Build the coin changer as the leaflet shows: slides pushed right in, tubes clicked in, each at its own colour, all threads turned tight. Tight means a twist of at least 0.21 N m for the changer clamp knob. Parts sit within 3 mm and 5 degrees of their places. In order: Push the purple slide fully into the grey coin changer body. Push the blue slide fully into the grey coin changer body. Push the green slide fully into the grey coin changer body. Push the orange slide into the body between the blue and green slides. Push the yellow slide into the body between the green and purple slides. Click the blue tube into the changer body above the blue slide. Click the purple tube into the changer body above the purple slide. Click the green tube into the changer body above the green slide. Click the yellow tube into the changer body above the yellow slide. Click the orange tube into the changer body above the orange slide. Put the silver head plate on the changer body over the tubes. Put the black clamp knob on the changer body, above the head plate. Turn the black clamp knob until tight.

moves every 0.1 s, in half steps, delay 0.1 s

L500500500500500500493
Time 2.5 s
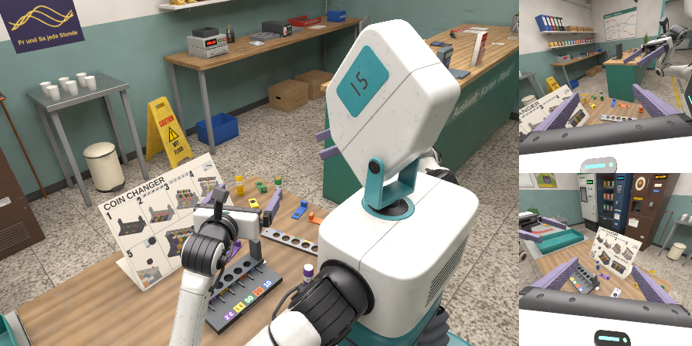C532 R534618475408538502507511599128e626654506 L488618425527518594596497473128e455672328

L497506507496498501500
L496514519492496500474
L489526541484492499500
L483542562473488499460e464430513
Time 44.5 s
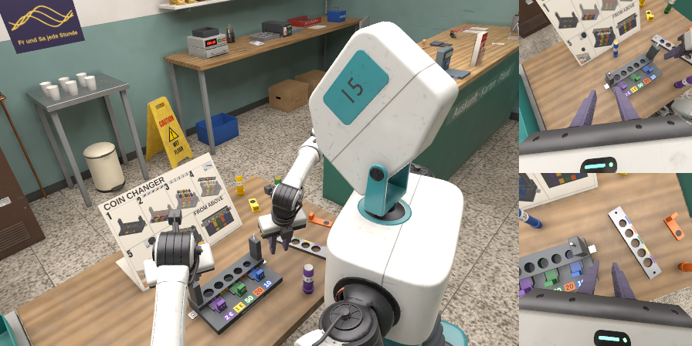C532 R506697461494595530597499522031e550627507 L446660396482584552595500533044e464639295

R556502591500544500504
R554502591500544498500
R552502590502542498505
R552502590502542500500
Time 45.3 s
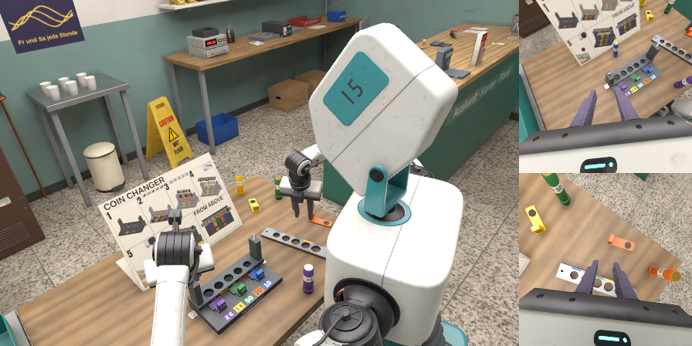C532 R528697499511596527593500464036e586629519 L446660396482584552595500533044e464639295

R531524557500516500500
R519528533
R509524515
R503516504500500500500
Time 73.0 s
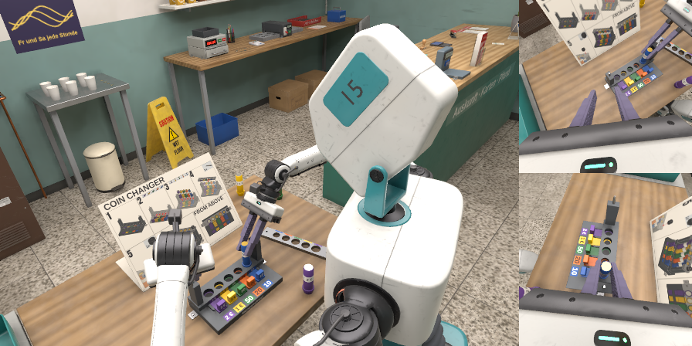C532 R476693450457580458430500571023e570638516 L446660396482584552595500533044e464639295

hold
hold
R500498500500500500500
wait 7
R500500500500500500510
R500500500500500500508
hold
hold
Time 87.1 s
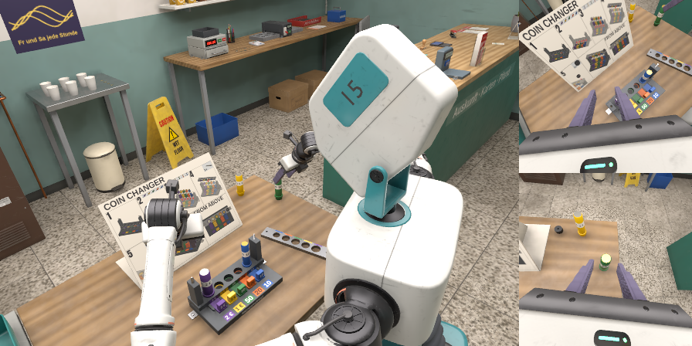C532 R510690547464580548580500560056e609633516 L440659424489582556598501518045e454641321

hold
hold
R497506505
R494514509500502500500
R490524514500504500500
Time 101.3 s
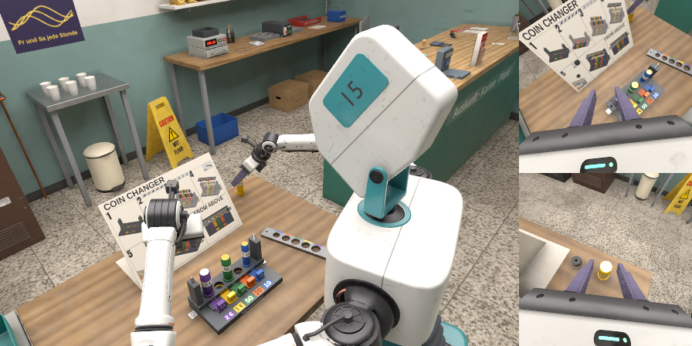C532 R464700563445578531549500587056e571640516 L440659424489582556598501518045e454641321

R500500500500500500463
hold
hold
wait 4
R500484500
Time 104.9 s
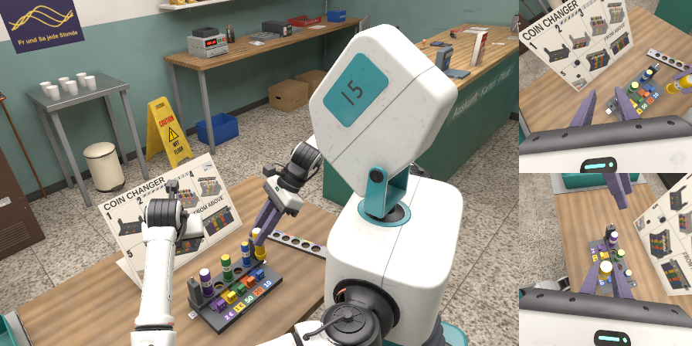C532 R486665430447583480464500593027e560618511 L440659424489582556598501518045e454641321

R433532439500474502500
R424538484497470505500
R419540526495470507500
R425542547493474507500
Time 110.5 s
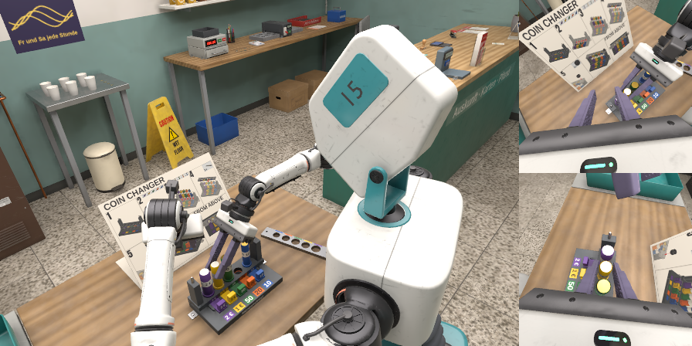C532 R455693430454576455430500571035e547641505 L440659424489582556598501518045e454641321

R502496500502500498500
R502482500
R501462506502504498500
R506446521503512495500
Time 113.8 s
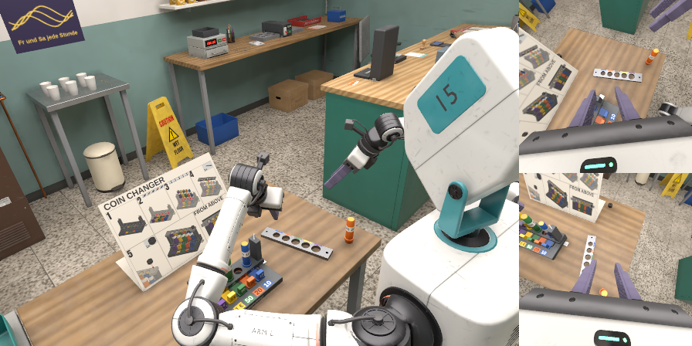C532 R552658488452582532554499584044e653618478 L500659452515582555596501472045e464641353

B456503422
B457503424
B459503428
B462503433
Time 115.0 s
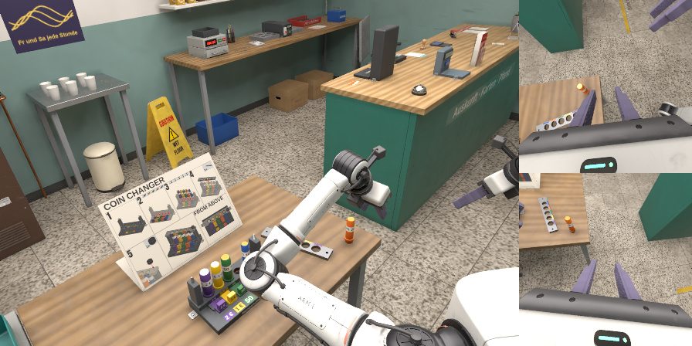C532 R635658454474582551589499546044e720618392 L572659449540582541570501429045e494641380

B508500492
B517500483
R501502504 B526499472
R503502504 L505502503 B535499463
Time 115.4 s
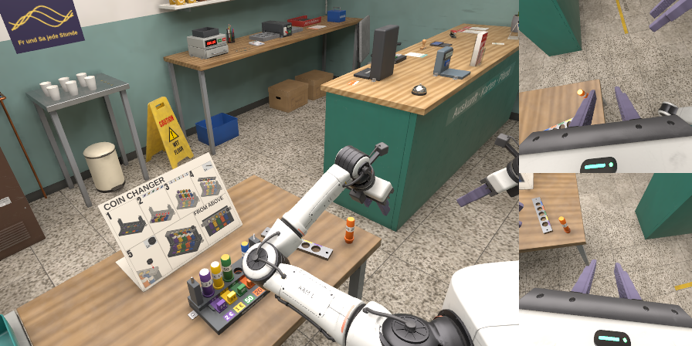C532 R639658458476582552590499543044e722618392 L576659455542582540567501426045e495641386

B542498455
B549498447
B555497441
R502502502 B560496436
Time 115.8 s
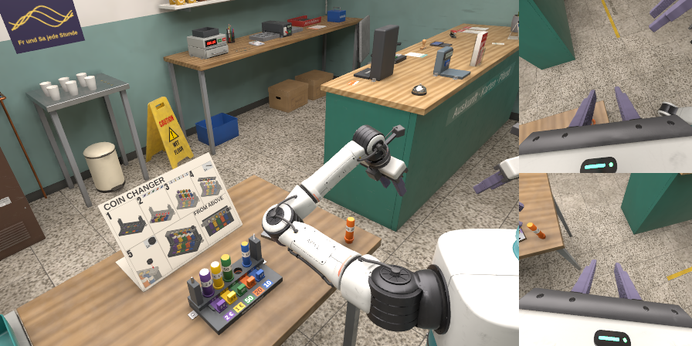C532 R660658472484582555596499529044e731618394 L597659478547582533556501417045e506641420

B564496432
B566496429
R502500500 L502500500 B567495427
L502500500 B567495427
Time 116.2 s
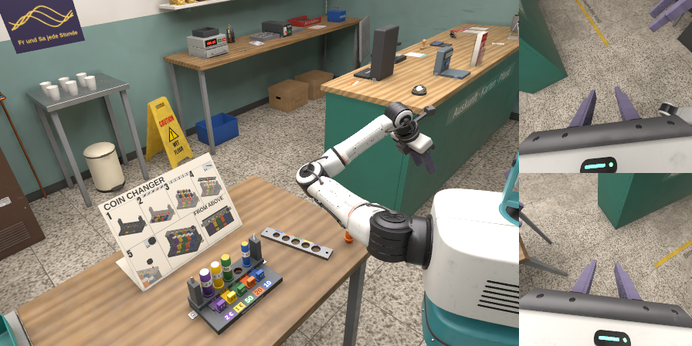C532 R693658487496582557600499508044e745618395 L633659506553582522537501407045e531641467

B566496429
B563496432
B560496436
R500500498 B555497441
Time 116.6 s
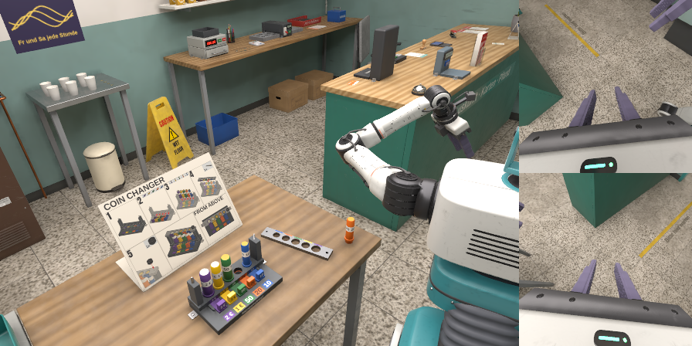C532 R729658494509582557599499486044e761618393 L675659526557582510516501401045e567641511

B549498447
B542498455
R498498500 B534498463
L498498498 B526499472
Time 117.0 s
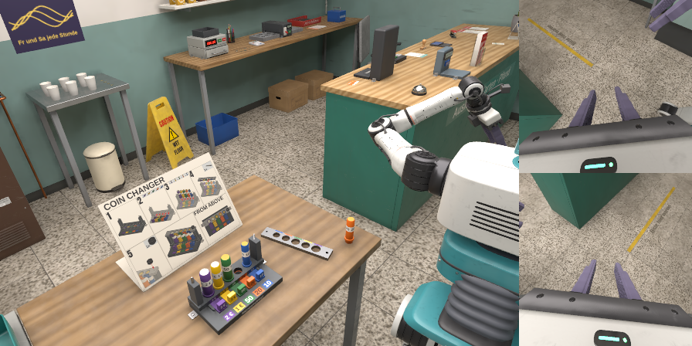C532 R756658494517582555596499471044e772618389 L707659534557582501500501400045e601641537

B517500482
R496498501 L496498501 B508500491
L496498501
hold
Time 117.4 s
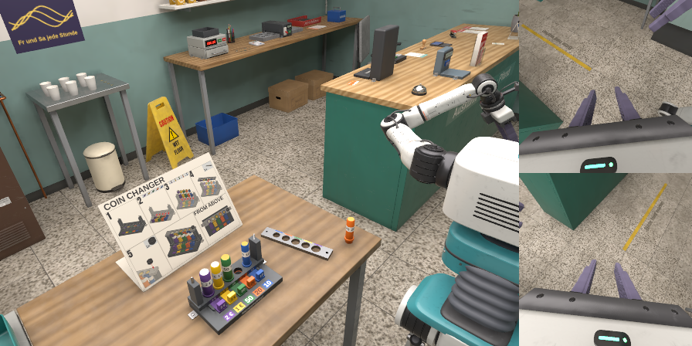C532 R764658493520582554594499467044e776618388 L717659536557582498495501400045e614641546

hold
hold
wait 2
B501500501
B506500507
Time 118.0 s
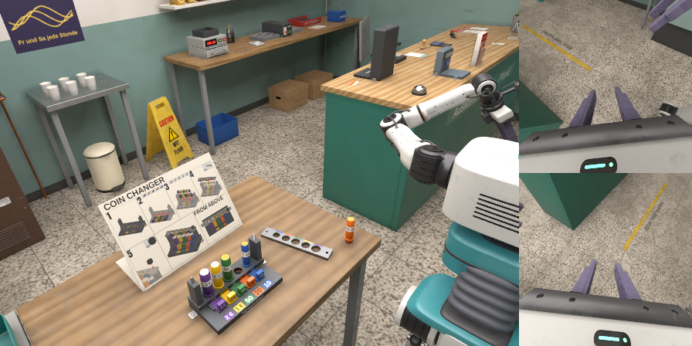C532 R763658493520582554594499467044e775618388 L716659536558582498495501400045e613641546

B515500516
B526501526
L501502504 B535501535
R501502504 B543502544
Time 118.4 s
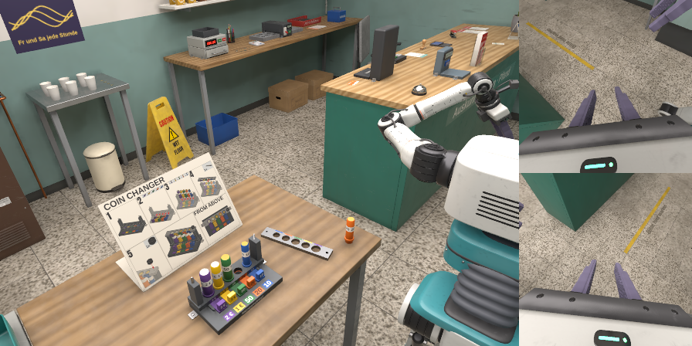C532 R764658503518582555596499471044e781618398 L715658543558582501500501400045e612641549

B550502552
L498502502 B556503558
R498502502 B560503563
B564504566
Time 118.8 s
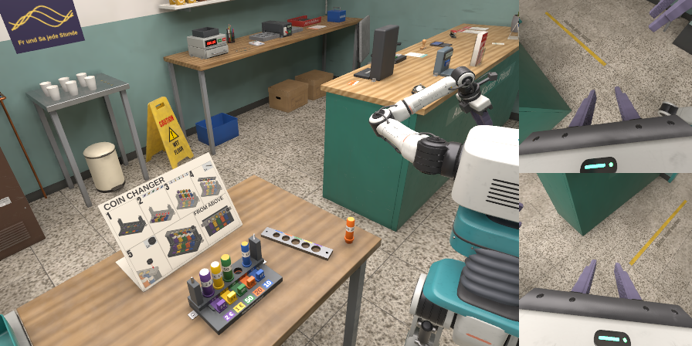C532 R763658537509582557599499486044e796618436 L708659569557582510516501401045e605641558

B566504569
R498500502 B567505570
B566505569
L498500500 B564504566
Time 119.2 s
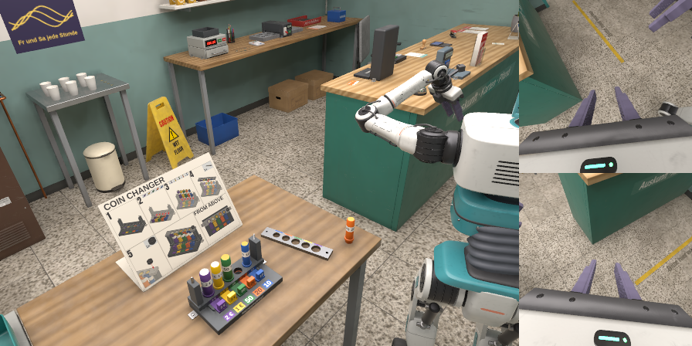C532 R753658582497582557600499507044e806618491 L693659602553582522536501407045e594641569

B560503563
B556503558
B550503552
B543502545
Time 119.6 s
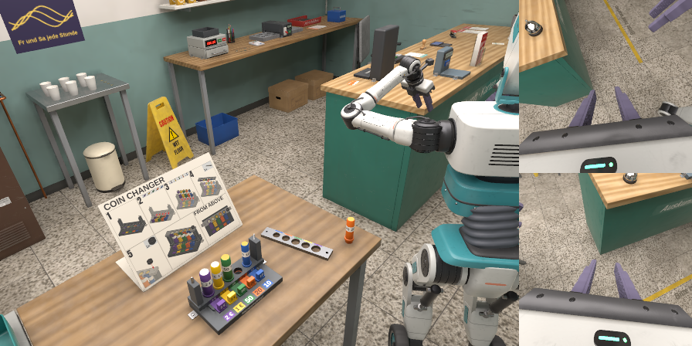C532 R735658621486582555596499527044e805618542 L672659629548582531554501416045e582641578

R502498498 B535501537
L502498498 B526501528
B517500518
R502498498 L504498497 B508500508
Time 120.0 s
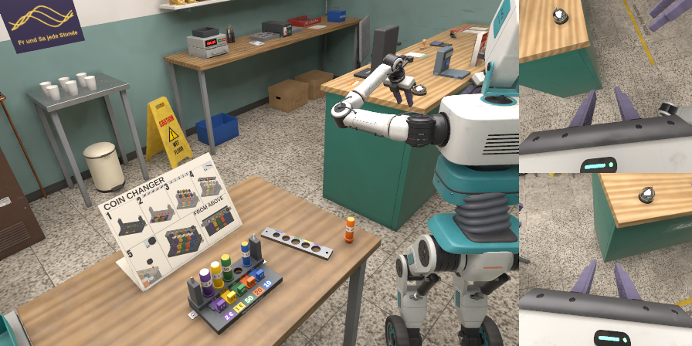C532 R721658643479582553593499538044e800618572 L658659643544582537563501422045e574641581

B502500503
B501500506
R500500498 L498500500 B504500513
B506500520
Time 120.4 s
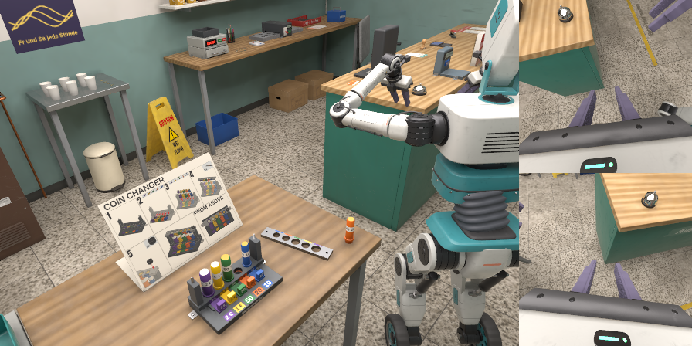C532 R719658645478582553592499540044e799618577 L655658644543582538565501424045e573641581

B508500525
R498500500 B510500530
L498500500 B512500536
B513500542
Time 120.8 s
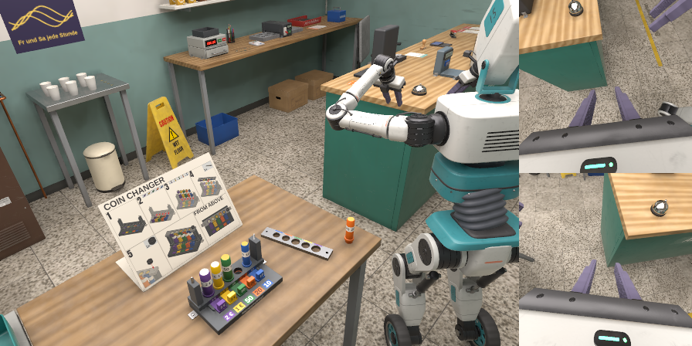C532 R708658651474582551588499547044e794618588 L645659645540582541570501429045e568641576

B515501547
B516501551
R498500500 B518501555
L500500498 B519501560
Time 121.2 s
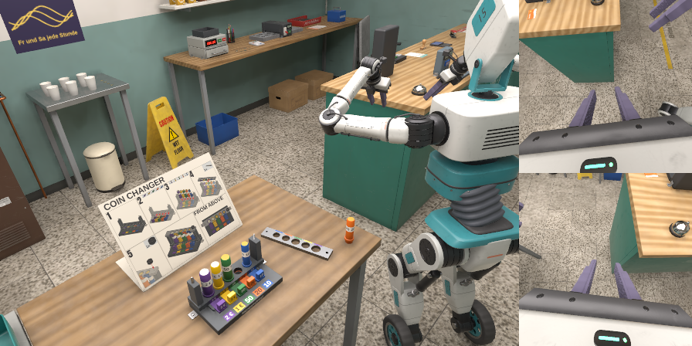C532 R688658659467582547581499559044e781618610 L626659645534582546580501440045e559641565

B520501564
R498500500 B521501568
B522502571
B523502574
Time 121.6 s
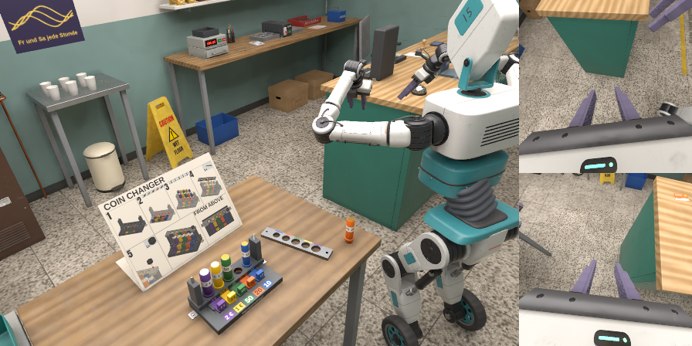C532 R658658666459582540568499573044e759618636 L600659639524582552590501457045e550641548

B524502577
L498500500 B524502579
B525502580
B526502582
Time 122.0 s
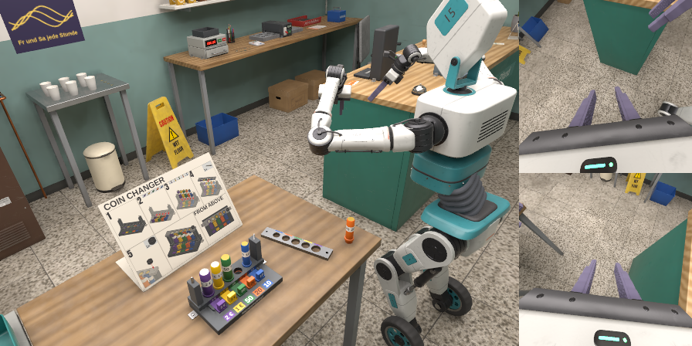C532 R621658665451582529549499587044e726618660 L571659626511582556598501479045e544641526

B526502583
B526502584
B526502584
B526502583
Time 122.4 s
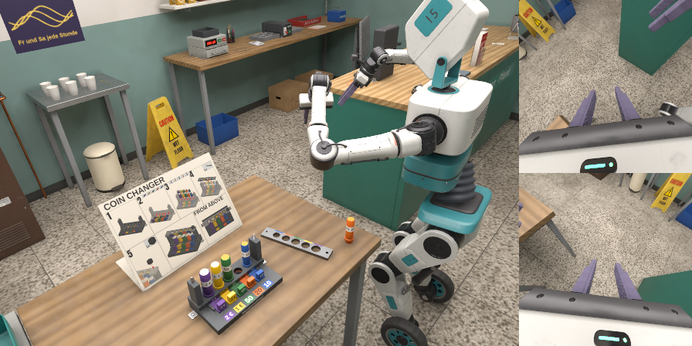C532 R582658655445582515525499597044e685618677 L544659605497582558600501505045e544641501

B525502582
B525502581
B525502580
B524501578
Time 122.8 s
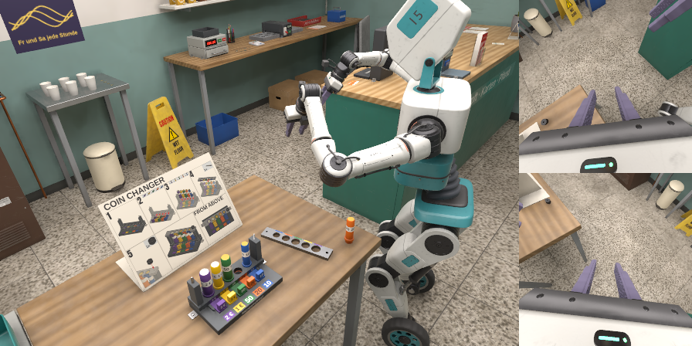C532 R547658636443582501499499600044e642618683 L523659577482582555595501530045e549641477

B523501576
L502500500 B523502573
B522502569
B521501566
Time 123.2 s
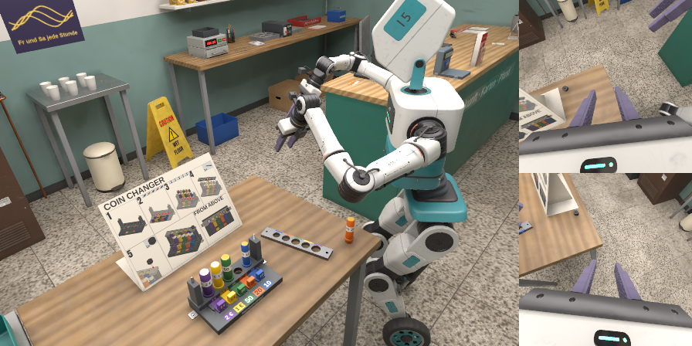C532 R521658611444582487476499597044e601618679 L511659548470582549586501551045e560641456

B519501562
B518501558
B517501554
L500500502 B515500549
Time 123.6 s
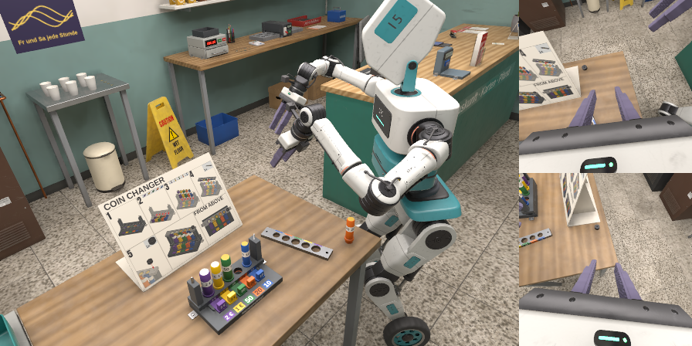C532 R504658585448582477457499590044e570618668 L507659522461582542574501567045e572641442

B513500544
B512501539
R500500502 B511501533
B509500528
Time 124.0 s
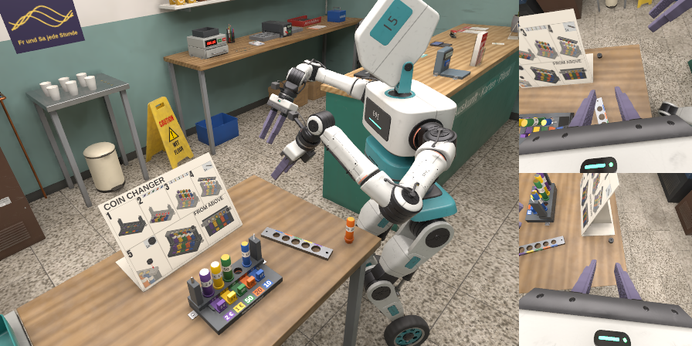C532 R495658566452582470445499584044e548618657 L507659504455582536564501577045e583641433

B507500522
L500498502 B505500516
R500498502 L498500502 B503500510
B501500505
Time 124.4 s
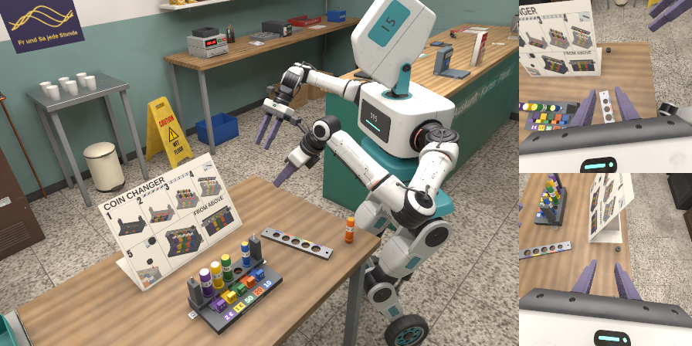C532 R491658555454582466439499579044e538618650 L507659494453582533558501581045e588641429

hold
B501500502
B502500504
B502500505
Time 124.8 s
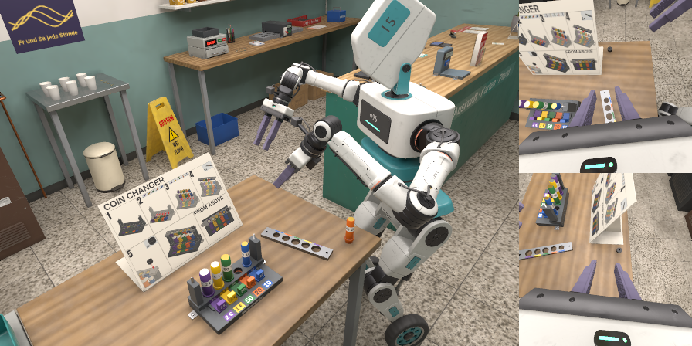C532 R491658554454582466438499579044e537618649 L508659493452582532558501582045e589641429

B502500506
B502500508
B503500509
B503500510
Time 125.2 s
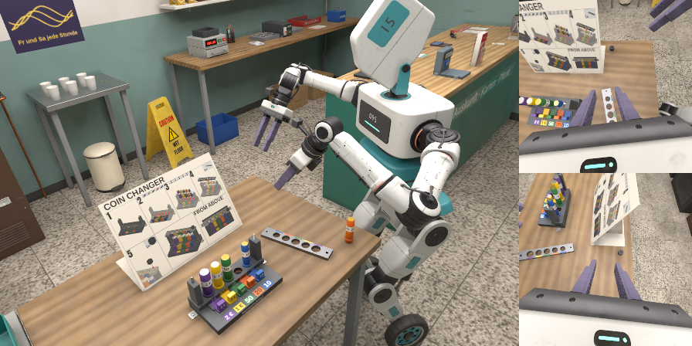C532 R490658551455582465437499578044e534618647 L508659490452582532556501583045e591641428

B503500511
B504500513
B505500514
B505500514
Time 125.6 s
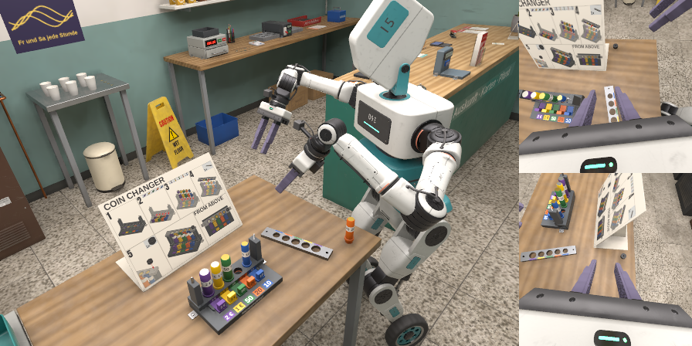C532 R489658546456582463434499575044e530618643 L509659486451582530553501585045e593641426

B504500515
B505500516
B505500517
B505500517
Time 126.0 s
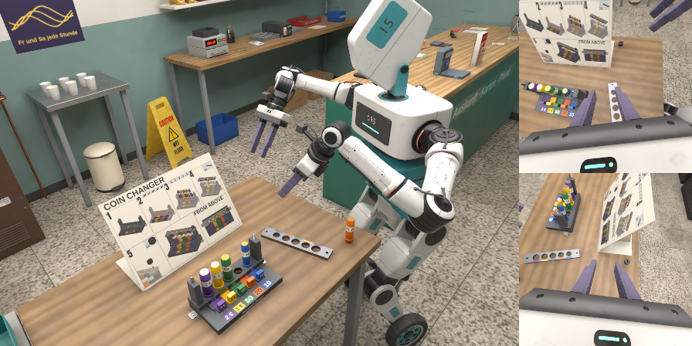C532 R487658539458582461431499572044e524618638 L510659480449582528549501587045e598641424

B505500517
B506500517
B506500517
B505500517
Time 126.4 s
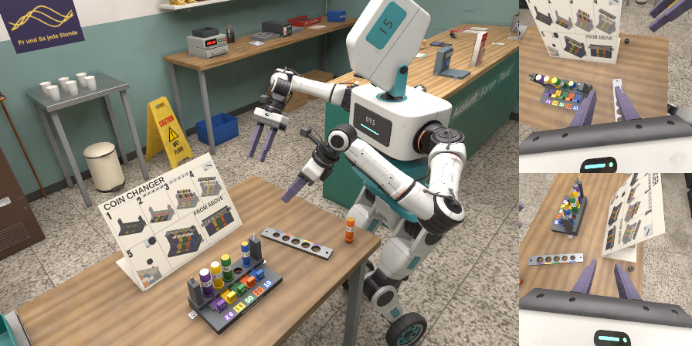C532 R486658531460582459427499568044e517618632 L512659473448582525544501590045e602641422

B505500517
B505500517
B505500516
B505500515
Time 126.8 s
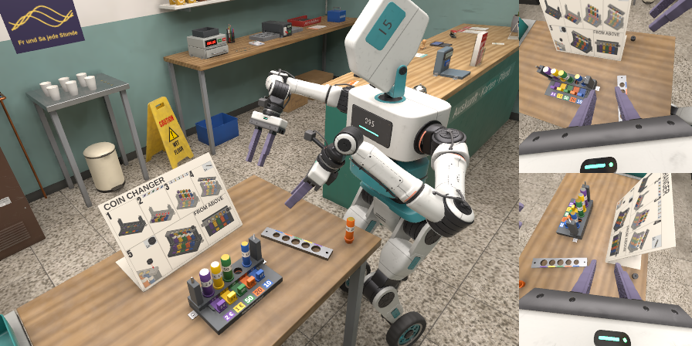C532 R485658522462582457424499564044e511618625 L514659466447582522539501592045e607641420

B505500514
B504500514
B504500513
B504500512
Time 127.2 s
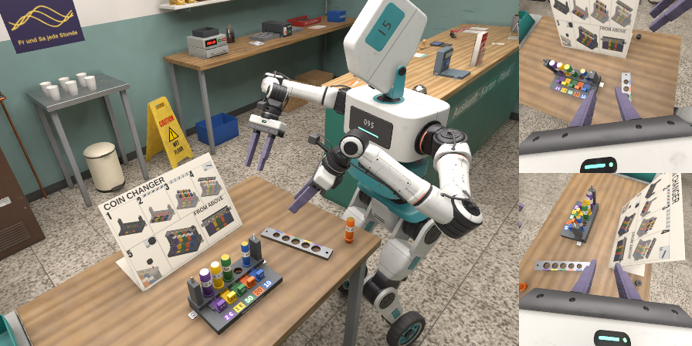C532 R485658515464582455421499561044e506618619 L516659460446582520535501594045e611641419

B503501510
B503501509
B502500508
B502499507
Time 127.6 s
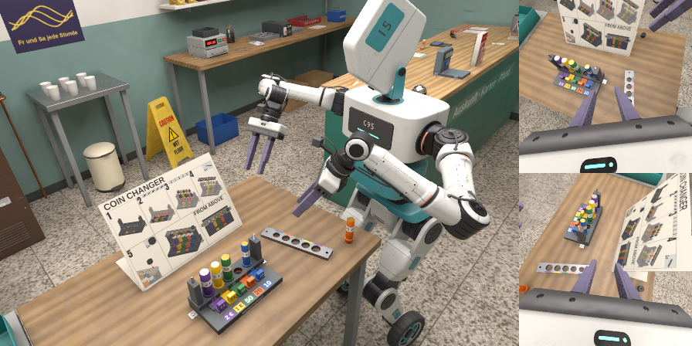C532 R485658510466582454419499558044e502618614 L518659456445582518532501595045e614641418

B502500505
B501500503
hold
B500500501
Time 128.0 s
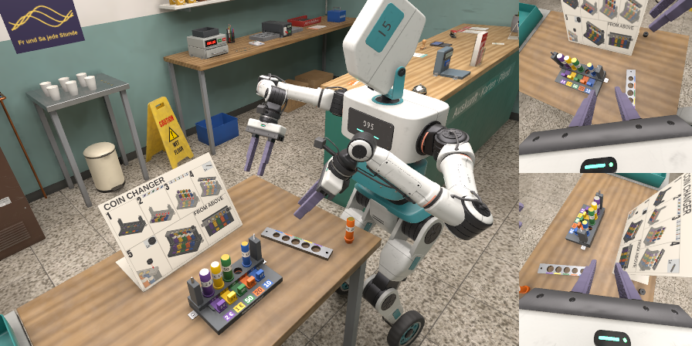C532 R485658507467582454418499557044e501618612 L519659454445582517531501595045e616641417

hold
hold
hold
hold
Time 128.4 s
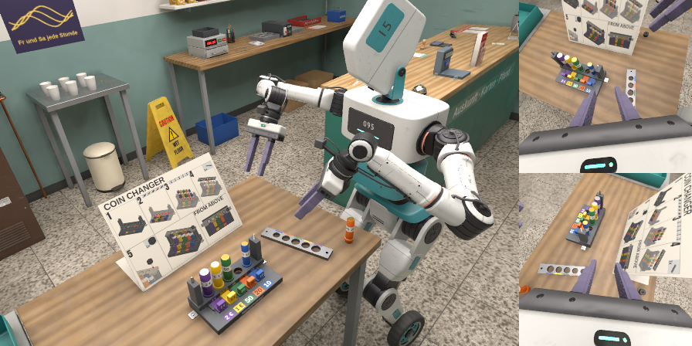C532 R485658507467582453418499557044e501618612 L519659454445582517530501595045e616641417

hold
hold
hold
hold
hold
hold
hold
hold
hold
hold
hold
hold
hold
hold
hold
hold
B500500501
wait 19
B501500502
hold
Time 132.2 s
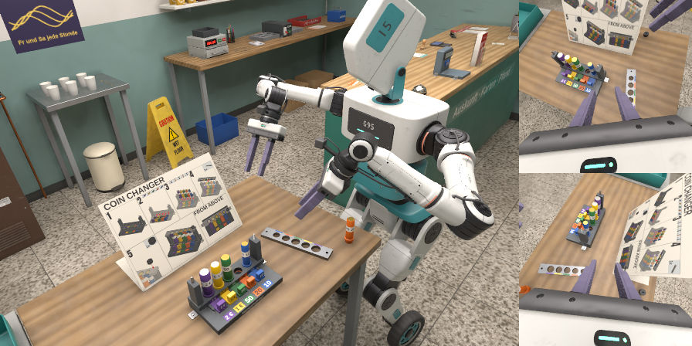C532 R485658507467582453418499557044e501618612 L519659454445582517530501595045e616641417

hold
hold
hold
hold
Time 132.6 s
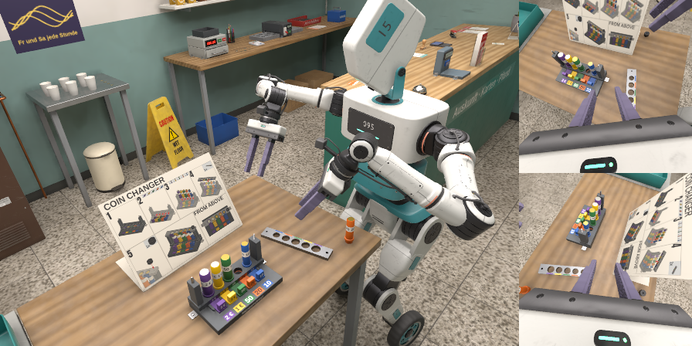C532 R485658507467582453417499556044e500618611 L519659453445582516530501595045e616641417

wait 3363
B500500504
B500500517
B500500534
R501500496 L502500498 B500500550
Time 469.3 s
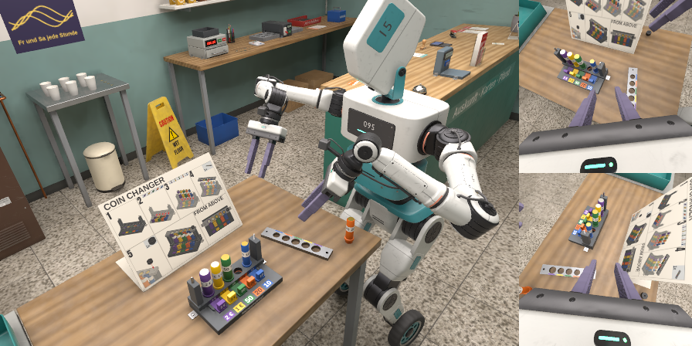C532 R486658502469582452415499553044e499618609 L523659450444582514527501596045e619641417

L504500497 B500500559
R502500498 B500500563
B500500560
L500500500 B500500552
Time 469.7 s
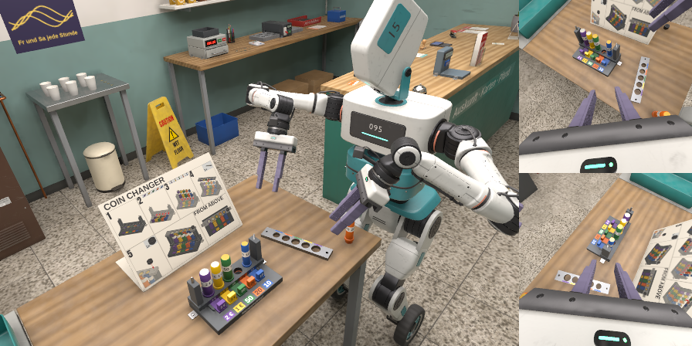C532 R497658479478582447407499537044e490618587 L543659435442582504509501600045e642641420

B500500539
R498500502 L498500500 B500500522
hold
R496500503 L496500503
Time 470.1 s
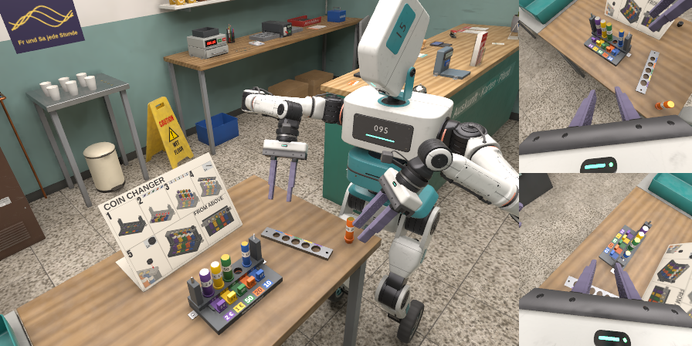C532 R505658467483582445404499528044e487618571 L555659427442582498498501600045e658641424

R498500502
hold
hold
hold
R509506502500494500503
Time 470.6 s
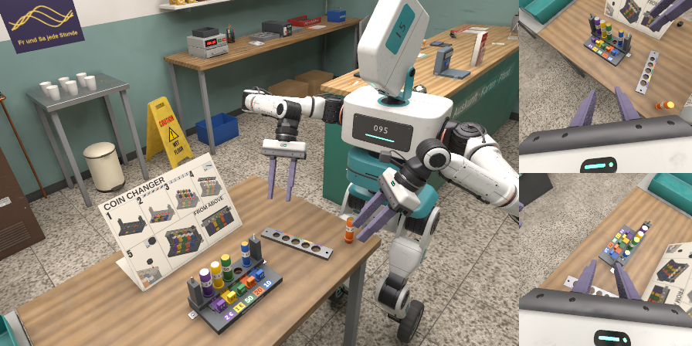C532 R505658468483582445404499528044e487618572 L554659428442582499499501600045e657641424

R522514506502486500504
R544524516504474501500
R565534522506462501506
R578542526506454499500
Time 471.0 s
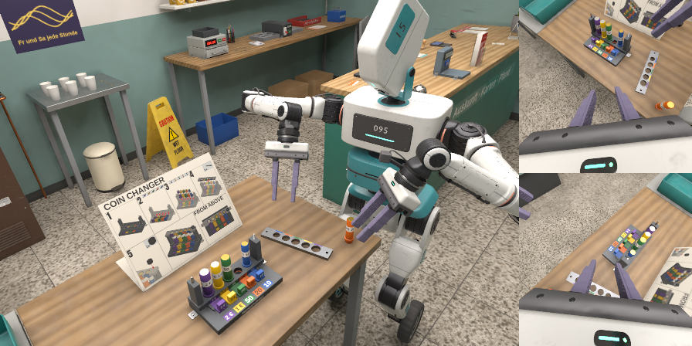C532 R510661470489583445401498517048e486620573 L554659428442582499499501600045e658641424

R585546529506452499500
R589548528506450499500
R590548523504450497504
R588548526501450494500e498524500
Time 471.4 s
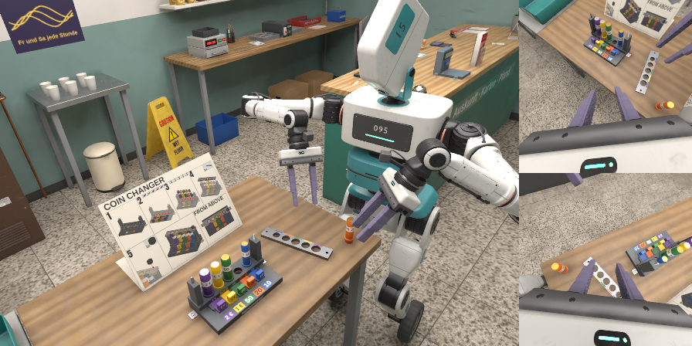C532 R528671476508585448402498481050e485625575 L554659428442582499499501600045e658641424

R587544530499450494500e498524500
R582536535495450495500e496528511
R577532538491452494500e499532515
R565534530491462494500e499528506
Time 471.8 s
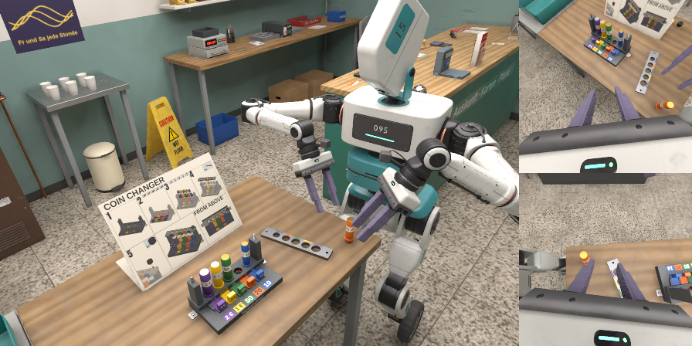C532 R547681483530584455416500445054e485631575 L554659428442582499499501600045e658641424

R554536516493472495500e501526494
R537534501497484496500
R519524492
R507512493
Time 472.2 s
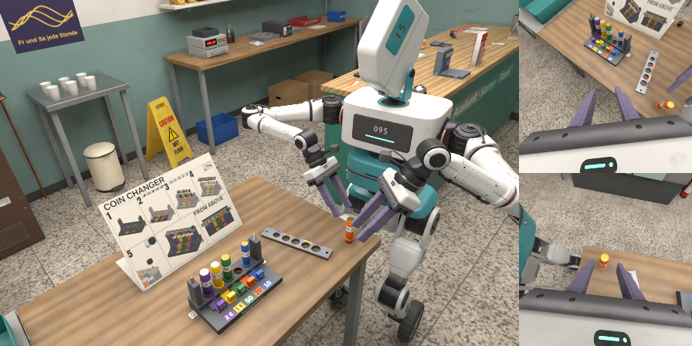C532 R559688487543580458431500428054e485637575 L554659428442582499499501600045e657642424

R502504498500500500500
hold
hold
R504508497500502500500 Le506490501
